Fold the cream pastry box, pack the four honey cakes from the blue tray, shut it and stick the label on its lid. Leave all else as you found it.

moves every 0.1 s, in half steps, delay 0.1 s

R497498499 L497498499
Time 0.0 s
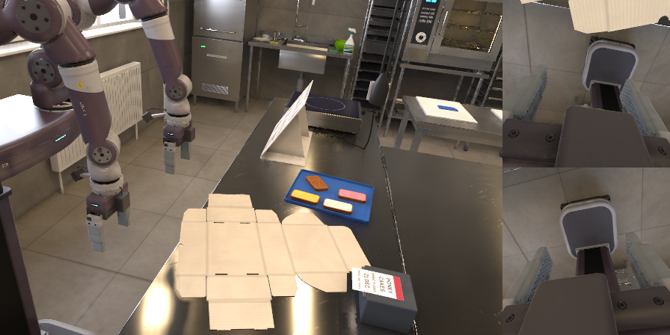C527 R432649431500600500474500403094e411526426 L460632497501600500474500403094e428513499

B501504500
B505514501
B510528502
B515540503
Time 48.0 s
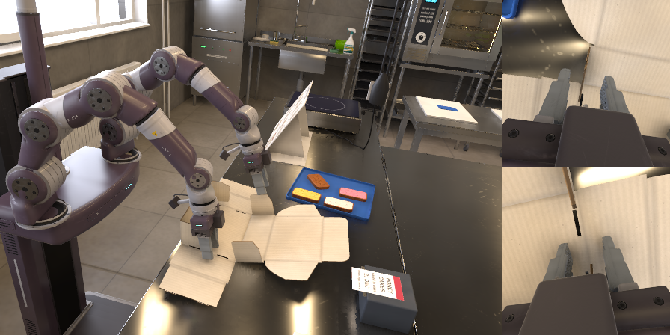C527 R491670448517598497480500402040e428568451 L525649500534594493481500402040e447565526

R498500501e493514498 Le496516500
Re493514498 Le496516500
Re493514498 Le496516500
Re493514498 L498500501e496518500
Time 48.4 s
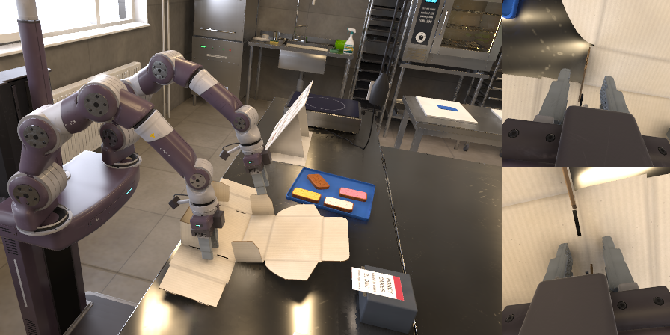C527 R491670448517598497480500402040e426571451 L525649500534594493481500402040e446568527

R499500498e493514498 Le496518500
Re493514498 Le497518499
Re494514500 Le497516499
Re496512500 Le497514499
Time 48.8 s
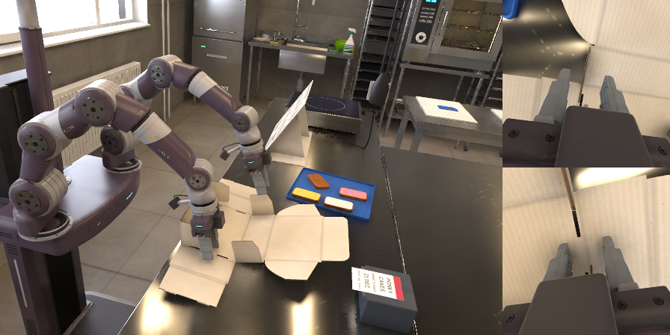C527 R491670448517598497480500402040e424573451 L525649500534594493480500402040e445572527

hold
hold
hold
hold
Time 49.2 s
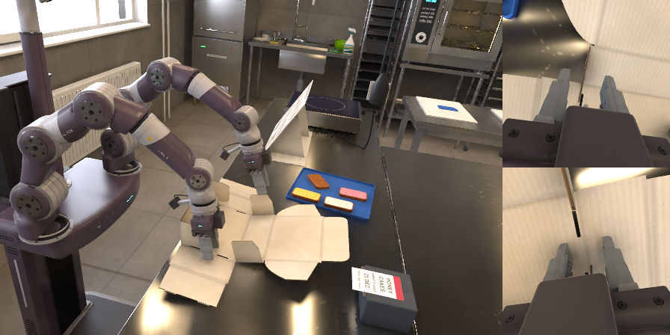C527 R491670448517598497480500402040e423575451 L525649500534594493480500402040e444573527

hold
R496506501
R496512501 L498500501
R498514501 L502508499
R498514501 L504516499
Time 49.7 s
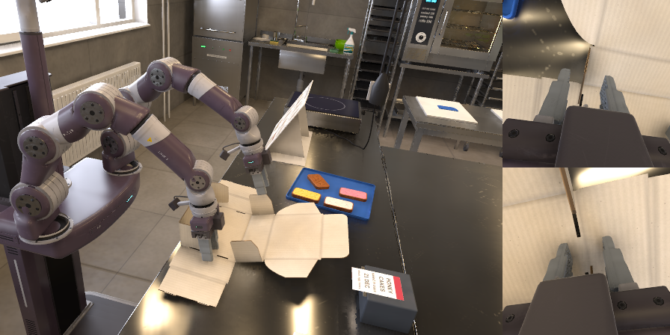C527 R490671448517598497480500402040e424575451 L525649500534594493480500402040e445573527

R498514501 L506524498
R498512501 L507526497
R498512501 L507524497
L506520498
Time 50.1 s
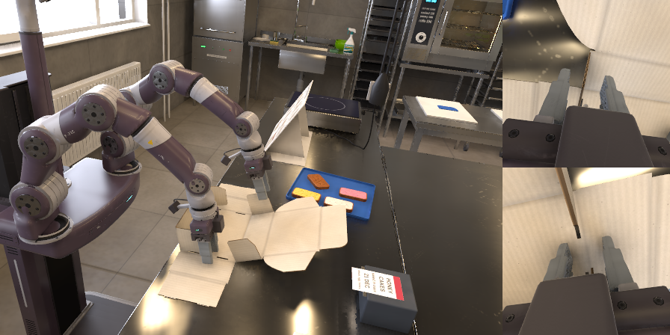C527 R491673448518598497480500402040e424576451 L527654499534594493480500402040e447576526

L504512499
hold
hold
hold
L498498501502500499460
